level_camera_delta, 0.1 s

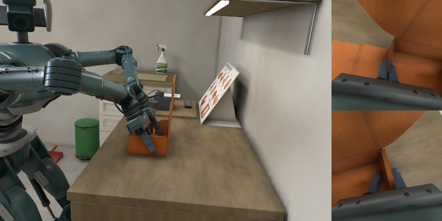R -23 413 952, 53 83 -17, -13 -11 -98, 32. L -4 428 1156, 54 84 -6, -9 -1 -100, 3. Base. Camera 449, 2 28 96, 100 -5 0

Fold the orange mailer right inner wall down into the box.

R501500495499501501495 L500506503501500500497 B500500500
